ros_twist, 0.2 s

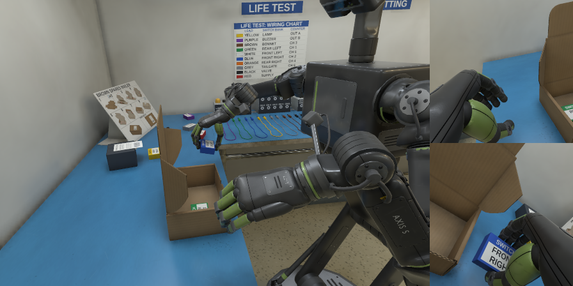R 427 -203 1028, 20 -4 -98, 96 -18 21, 47, tips 15 12 125, 21 74 125, 4 73 126, -12 73 122, -28 72 109. L 472 229 1077, 22 -50 -84, -97 1 -26, 30, tips 15 -24 124, 21 -70 126, 4 -69 125, -13 -69 121, -27 -72 109. Base. Camera 604 586 1365, -24 -90 -38, -96 27 -4

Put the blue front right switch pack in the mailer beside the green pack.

right_twist: {linear: {x: 0.069, y: 0.258, z: -0.011}, angular: {x: 0.03, y: 0.20, z: 0.22}}
right_gripper: {position: 0.031}
right_thumb: {thumb_x: 0.000, thumb_y: 0.000, thumb_z: 0.000}
right_index: {index_x: 0.000, index_y: 0.000, index_z: 0.000}
right_middle: {middle_x: 0.000, middle_y: 0.000, middle_z: 0.000}
right_ring: {ring_x: 0.000, ring_y: 0.000, ring_z: 0.000}
right_little: {little_x: 0.000, little_y: 0.000, little_z: 0.000}
left_twist: {linear: {x: 0.003, y: 0.002, z: -0.002}, angular: {x: 0.00, y: 0.00, z: 0.00}}
left_gripper: {position: 0.030}
left_thumb: {thumb_x: 0.000, thumb_y: 0.000, thumb_z: 0.000}
left_index: {index_x: 0.000, index_y: 0.000, index_z: 0.000}
left_middle: {middle_x: 0.000, middle_y: 0.000, middle_z: 0.000}
left_ring: {ring_x: 0.000, ring_y: 0.000, ring_z: 0.000}
left_little: {little_x: 0.000, little_y: 0.000, little_z: 0.000}
cmd_vel: {linear: {x: 0.000, y: 0.000}, angular: {z: 0.00}}
